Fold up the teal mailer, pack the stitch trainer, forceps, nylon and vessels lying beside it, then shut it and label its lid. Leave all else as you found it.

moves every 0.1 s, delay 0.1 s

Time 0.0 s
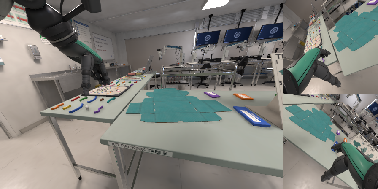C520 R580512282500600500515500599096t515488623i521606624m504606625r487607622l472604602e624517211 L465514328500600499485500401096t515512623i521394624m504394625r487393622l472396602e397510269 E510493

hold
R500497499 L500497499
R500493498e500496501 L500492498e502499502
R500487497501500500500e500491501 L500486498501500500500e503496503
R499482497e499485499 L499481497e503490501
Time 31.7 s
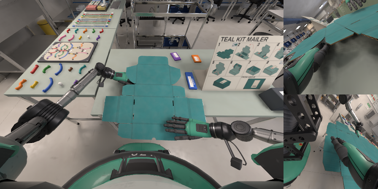C557 R553628279485599504405484527029t555604574i527644597m505653602r482642600l460623585e630525234 L479633358531595500405531498030t555396575i527356596m504347602r483355597l460376585e421577283 E500550

R471488538500510502500
R474491527499511500500 Lm500501500
R476493517500511499500 Lm500502502
R476495512500510499500
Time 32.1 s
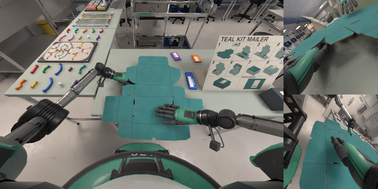C557 R542624292484599506410483540029t555604574i527644597m504653602r482645598l460623585e630534239 L479633358531595500405531498030t555396575i527356596m504346601r483355597l460376585e421577283 E500550

R473496510499512498500
R468496509498516497500e490541508
R465495510498519496500
R465496509498519496500
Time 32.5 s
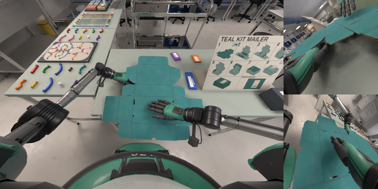C557 R530622297489599506419488557029t555604574i527644597m505653602r482645598l460623585e628546243 L479633358531595500405531498030t555396575i527356596m504346602r483355597l460376585e421577283 E500550

R468499508497518496500
R471504504496518495500
R477509500495516495500
R483513497495513495500
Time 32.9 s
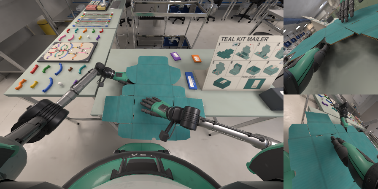C557 R518622299496600503436496577029t555604574i527644597m504653602r482645598l460623585e617569247 L479633358531595500405531498030t555396575i527356596m504346602r483355597l460376585e421577283 E500550

R488515496495510495500
R491516495495509496500m500500501
R495513496495505497500
R498509497m501496505 Lt501500499
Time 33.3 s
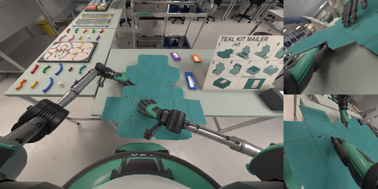C557 R513627298500600498449502586032t555604574i527644596m503658597r482646596l460623585e607581248 L479633358531595500405531498030t555396575i527357597m504346602r483355597l460376585e421577283 E500550

Rm502496505r501499501
Rm502496505
R501507498496499497500m502495506r501498502
R502511495i501499501m503494507 Lt502500499
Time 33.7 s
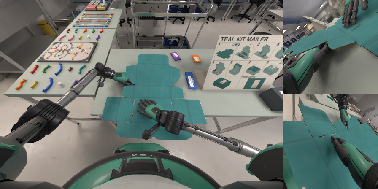C557 R513627298500600499449501586032t555604574i526644596m503658596r482646596l460623585e606582247 L479633358531595500405531498030t554396575i527357597m504346602r483355597l460376585e421577283 E500550

R504517492m503493508r501497503 Lt502500498i500500501
R504517492i501498502
Rm503491511r501496504
Rm503489513r501496505 Lt501499499
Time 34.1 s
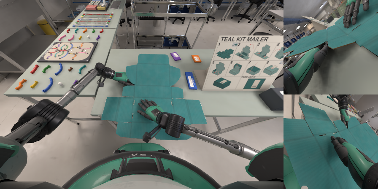C557 R513629298500600501449499586035t555604574i527647592m503660593r482649592l460623585e606582246 L479633358531595500405531498029t554396574i527356597m504346602r483355597l460376585e421577283 E500550

Ri501495506m503488515
R503512494m503487516r502495507 Li500500499
R504514494m504486517 Lt502500499
R504516492i501494507m504485517r502494508
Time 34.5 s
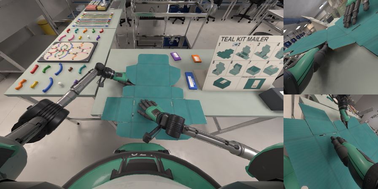C557 R513629298499600502449498586035t555604574i527647592m503660593r482649592l460623585e607581245 L479633358531595500405531498029t555396574i527357598m504346602r483355597l460376584e421577283 E500550

R504516492i501492509m504484518r502492510
Ri500491510m504483519 Lt503501499
Ri500491511m504481520r501489512 Lt504501499i500497496
Ri500491511m503480521r501489512 Lt503501499i500497495
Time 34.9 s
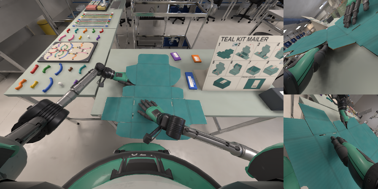C557 R513629298499600503450496586034t555604574i527646593m504660594r482648593l460623585e607581244 L479633358531595501405531498028t555396574i526359600m504346602r483355597l460376584e421577283 E500550

Ri500492509m503480521r501489512 Li500497495
Ri500491510m503479521r501489512 L506496496500501503500i501497494
Rm504479521 L514492490500501506500t502500500i501497494e492497497
Ri500491510m504479521r501489511 L519490485500502508500t501500500i501496492e489497496
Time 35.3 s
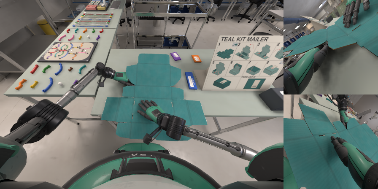C557 R513629298498600504449495586032t555604574i527644596m504657597r482646596l460623585e607581244 L481633357529596501404529499029t556396574i526358599m504346602r483355597l460376584e421577283 E500550

Ri500491509m504478521 L519488484500502508500i500496495
Rm504477522 L512486484500501506500t501500500i500498497
Ri500492508m504475522 L506482484t503501499i500502502
Rm504475522 L501483481t503501499i500503504
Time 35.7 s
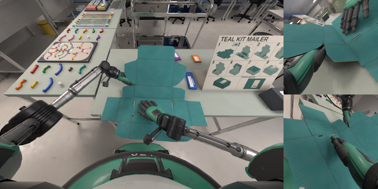C557 R513628298498600505449494586030t555604574i527643598m504656599r482644598l460623585e607581244 L486628351520598500402520500031t556396575i527354594m504346602r483355597l460376584e416576281 E500550

Rm504475522 L500486479t502500498
R505519492m504474522r501492508 L500489477t501499498
Ri500493506 L500493476t501499497
Ri500494506m504473523 L500497475t504500497
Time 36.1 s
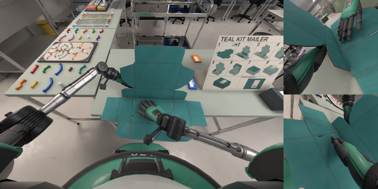C557 R513628298498600506449494586030t555604574i527642598m504655600r483644599l460623585e608581244 L486623342520598500402520500029t552395576i527356597m504346602r483355597l460376584e409576276 E500550

Rr501493507 L500501475t506501497
Ri499493507m504472523 L499502483
Ri499494506 L500502492t508502499
Rr501494506 Lt508502500
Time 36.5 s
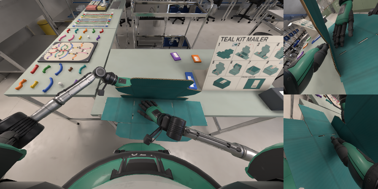C557 R513628298498600506449494586030t555604574i527642598m504655600r483644599l460623585e608581244 L486622335520598500402520500027t550394573i527356597m504346602r483355597l460376584e404576271 E500550

Ri499495506m504471523
Ri499495505 Lt509503500
Ri499495505m504470524 Lt510504500
Rr501495505 L499501499t510504500
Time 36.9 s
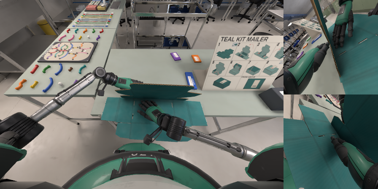C557 R513628298498600506449494586030t555604574i527642598m504655600r483644599l460623585e608581244 L486623334520598500402520499028t552394574i527356597m504346602r483355597l460376584e404576271 E500550

L499503494t510504500
Ri499496504 L499505490501502500500t510505500
Rm504470524r500496505 L500506487
L500507487500502500500t509504500
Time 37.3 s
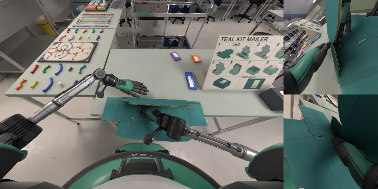C557 R513628298498600506449494586030t555604574i527642598m504655600r483644599l460623585e608581244 L486623332520598500402520500029t555396574i527356597m504346602r483355597l460376584e403576269 E500550

Ri499496504r500496504 L499509488t509504500
Ri499496504m504469524l500501499 L499509490t507503501
Rr501496504 L500508492
Rl500502498
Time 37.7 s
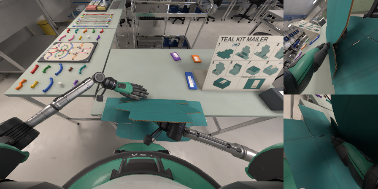C557 R513629298497600506449494586030t555604574i527643597m504655600r482644598l461622587e608581244 L486625328521598499402521500028t552394573i527356597m504346602r483355597l460376584e402577267 E500550

Ri499496505
Lt513507502
Rl499501497 Lt514507502
Ri499496504 Lt514507503
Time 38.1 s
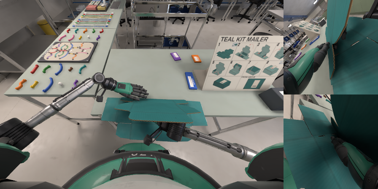C557 R513629298497600506449494586030t555604574i527643597m504655599r482645598l461622586e608581244 L486625328522598498402522500028t551394573i527356597m504346602r483355597l460376584e402577266 E500550

Rl499502497 L500505497502502503500t513507503
Ri500496504 Lt514507503
Rm505469525l498503496 Lt516509503
Lt518510502
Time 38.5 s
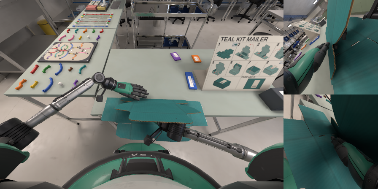C557 R513629297497600505449494586031t555604574i527643597m504656599r482645597l461622586e608581244 L486625328522598498402522500027t551394574i527356597m504346602r483355597l460376584e401577266 E500550

Rl498502497 Lt516509502
Rl498502497 L500507497t518510502
Ri500496505 L500506500
Rl498502497 L500500511t517509502
L500495523t516509502
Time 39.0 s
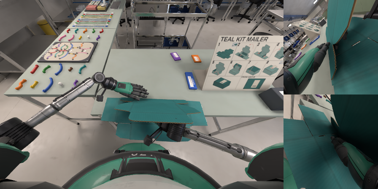C557 R513629297497600505449494586031t555604574i527644596m504656598r482645597l461621586e608581244 L486625328522598498402522500028t552395574i527356597m504346602r483355597l460376584e402577267 E500550

Rr501495505l499502498 L500495534t515509502
Rm505469525 L499500540t509506501
Rl501499501 L493509540t503502500
Ri499496504l501499502 L483516536t499500500
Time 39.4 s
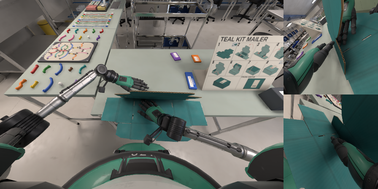C557 R513629298498600505449494586031t555604574i527643597m505656599r483645598l459624583e608581244 L486623340520598499402520502038t569404576i527356597m504346602r483355597l460376584e408577275 E500550

Rm504469525 L466514525t495496499e502493509
Ri499497503r500496505 L452508515t488492498
L444503508
Rr499496504 L446502505t491495499
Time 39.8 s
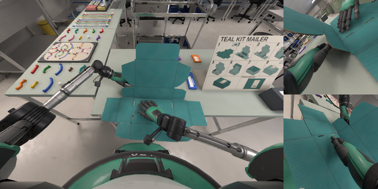C557 R513629298497600505449494586030t555604574i527643597m505655599r483644598l460623585e608581244 L473628351520598500402520502035t565401575i527356597m504346602r483355597l460376584e410574279 E500550

Ri499497503 L452501505t495498500
R504517494 L460500503
R503513496 L468496496
R501508499 L474493488499498500500
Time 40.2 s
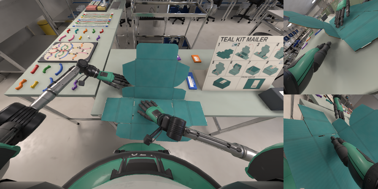C557 R513629298498600505449494586030t555604574i527643597m505655600r483644598l460623585e608581244 L454628353520598500402520502030t556396574i527356597m504346602r483355597l460376584e405572277 E500550

R500505501 L479489477499493500500
R499503502i499499501r500497503 L483487468500488500500e461488457
R499501502i500502498r500502499 L487486463500486500500
R498499502i500503497m502475517r500504496 L490486464500486500500
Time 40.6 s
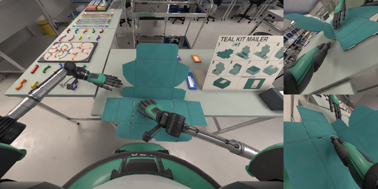C557 R512626299499600503449497586026t555604574i526640600m506649607r482640602l460623585e606582247 L444624344520598502402520493030t556396574i527356597m504346602r483355597l460376584e394569265 E500550

R498498502i501503497m502480514 L493489469499488500500
R498497502m502482511 L495491477499491499500
R499500501m502489508 L498496487500495499500
Rm501493505
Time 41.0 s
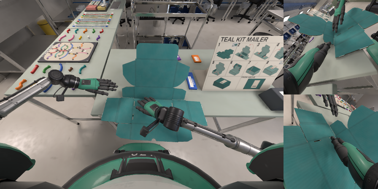C557 R511623301501600499449501586022t555604574i527643597m506639615r482644598l460623585e604583250 L441619331519598505405519476030t556396574i527357597m504346602r483355597l460376584e382559250 E500550

Rm500497502
Rm500499501 L500500501
R501505498m500501500
Rm500502499
R501498498m499500499
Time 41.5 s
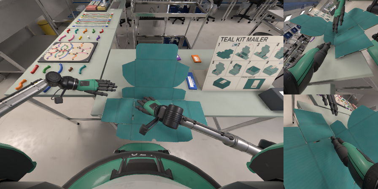C557 R511622301502600498449503586023t555604574i527643597m506640615r482644598l460623585e603583251 L441618330519598506405520475030t556396574i527357597m504346602r483355597l460376584e381558248 E500550

R502489497m499502498
R506482497496497499500m499502497
R513480497493495499500m499510492
R518481497490493499500m499510491
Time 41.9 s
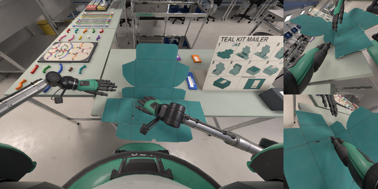C557 R512618300503600495448506585024t555604574i527643597m505642613r482644598l460623585e604582252 L441618330519598505405520475030t556396574i527357597m504346602r483355597l460376584e381558248 E500550

R520482497489492499500m499509492
R522485497492490502500m500504495
R527492496496488507500
R531498495499487511500
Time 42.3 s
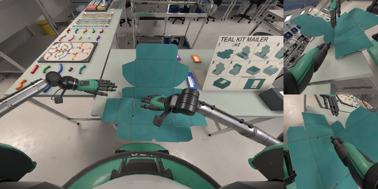C557 R520611298504598483439516577029t555604574i527643597m504653603r482644598l460623585e611574254 L441618330519598505405520475030t556396574i527357597m504346602r483355597l460376584e381558248 E500550

R533499495500487512500
R537499493502488511500
R543499489505489510500
R544498486506491508500
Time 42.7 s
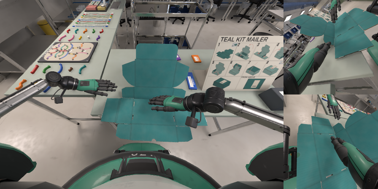C557 R533610296492598483424505564029t555604574i527644597m505653602r482644598l460623585e626550243 L441618330519598506405520475030t556396574i527357597m504346602r483355597l460376584e381558248 E500550

R539495485505494505500e501415489
R536494486504495503500e495442483
R536493487503496502500e494464473
R536493487503496502500
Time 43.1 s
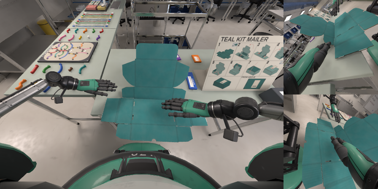C557 R550608290486598490417494556029t555604574i527644597m505653602r482644598l460623585e629515237 L441618330519598505405520475030t556396574i527357597m504346602r483355597l460376584e381558248 E500550

R526495489
hold
R502500498
hold
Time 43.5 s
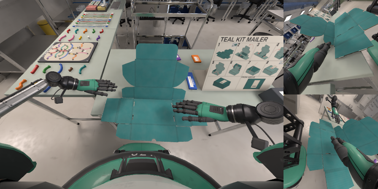C557 R560606287484598492416490553029t555604574i527644597m505653602r482644598l460623585e627509227 L441618330519598506405520475030t556396574i527357597m504346602r483355597l460376584e381558248 E500550

hold
R500501500 L500497500
Re502500503 L500493500e504503497
Re503499504 L500488500e507504495
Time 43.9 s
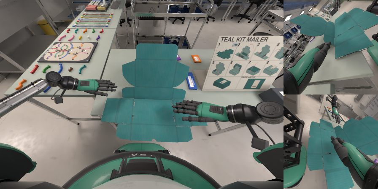C557 R560606286484598492415491552029t555604574i527644597m505653602r482644598l460623585e627509227 L441618330519598505405520475030t556396574i527357597m504346602r483355597l460376584e381558248 E500550

Re504498504 L500485500e509501494
Re505499505 L500484499e509498495
Re504498505 L500482499e509495495
Re503498504 L500483499e509495496
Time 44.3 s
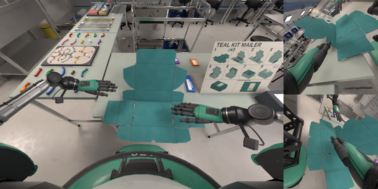C556 R560612289484598492415491552029t555604574i527644597m505653602r482644598l460623585e629514231 L441618332519598506405520475030t556396574i527357597m504346602r483355597l460376584e384564248 E500550

R500500499501500500500e502498503 L500485500e509496497
R500499500e502498501 L500489500e509499498
Re501498501 L500493500e508502498
Le506505499
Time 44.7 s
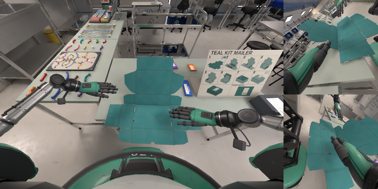C554 R560620291484598492415490552029t555604574i527644597m505653602r482644598l460623585e630521235 L441619335519598506405520475030t556396574i527357597m504346602r483355597l460376584e387570249 E500550

L500500500499500500500
hold
hold
hold
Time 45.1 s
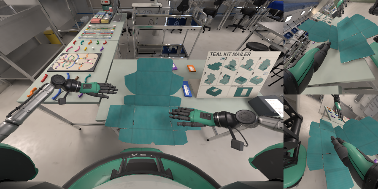C554 R560621292484598492415490552029t555604574i527644597m505653602r482644598l460623585e630522236 L441620335519598505405520475030t556396574i527357597m504346602r483355597l460376584e389573249 E500550

hold
R500499501
R499500503 B498499500
R498500504 B496497500
R497500505 B494496500
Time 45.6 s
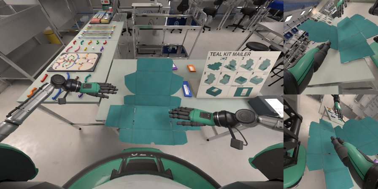C554 R560621292484598492415490552029t555604574i527644597m505653602r482644598l460623585e630522236 L441620335519598505405520475030t556396574i527357597m504346602r483355597l460376584e389573249 E500550

R497499506 B493496500
R495499508 B491496500
R494499510 B490494500
R493499511 B489494500
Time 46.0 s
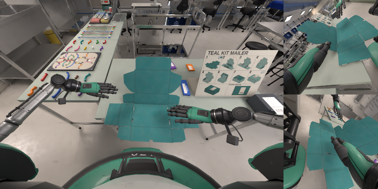C554 R558621295484598492415490552029t555604574i527644597m505653602r482644598l460623585e630525238 L441620335519598505405520475030t556396574i527357597m504346602r483355597l460376584e389573250 E500550

R494500512 B488493500
R494500513 B486493500
R492499514 B486492500
R491499514 B486492500
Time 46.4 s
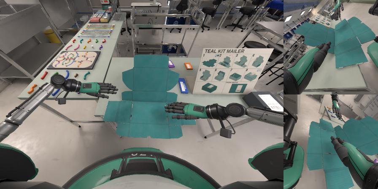C554 R555621300484598492415491552029t555604574i527644597m505653602r482644598l460623585e630530240 L441620335519598505405520475030t556396574i527357597m504346602r483355597l460376584e389573250 E500550

R492499515 B485491500
R492500516 B484491500
R492499515 B485492500
R492499514 B486492500
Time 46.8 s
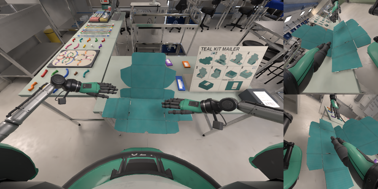C554 R552621307484598492415491552029t555604574i527644597m505653602r482644598l460623585e629537244 L441620335519598505405520475030t556396574i527357597m504346602r483355597l460376584e388573250 E500550

R492499514 B486492500
R492500514 B486492500
R493500513 B487493500
R494500511 B488493500
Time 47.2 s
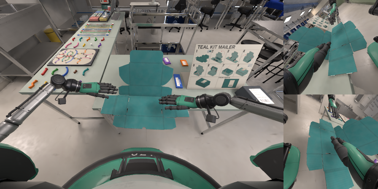C554 R548621313484598492415491552029t555604574i527644597m505653602r482644598l460623585e628543247 L441620335519598505405520475030t556396574i527357597m504346602r483355597l460376584e389573250 E500550

R494499510 B489494500
R495499510 B490495500
R496500509 B492495500
R496500507 B493496500
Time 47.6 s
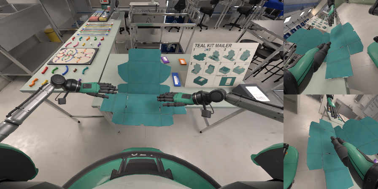C554 R546621317484598492415490552029t555604574i527644597m505653602r482644598l460623585e626548250 L441620335519598505405520475030t556396574i527357597m504346602r483355597l460376584e389573250 E500550

R497500505 B495497500
R498500504 B496498500
hold
hold
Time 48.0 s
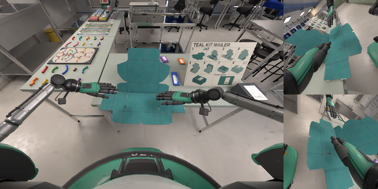C554 R545621319484598492415491552029t555604574i527644597m505653602r482644598l460623585e626550251 L441620335519598505405520475030t556396574i527357597m504346602r483355597l460376584e389573250 E500550

hold
L500500500
hold
hold
Rt504498501i499498502m500500501
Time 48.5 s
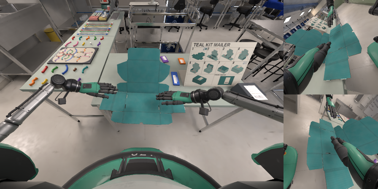C554 R545621319484598492415491552029t555604574i527644597m505653602r482644598l460623585e626550251 L441620335519598505405520475030t556396574i527357597m504346602r483355597l460376584e389573249 E500550

Rt519481511i498490510m500494506r501498502
Rt522452530i496481518m499479516r502489510l502497504
Rt500424544i496473521m499463520r503483515l506491510
Rt457409541i496473517m499465515r504470519l510485514
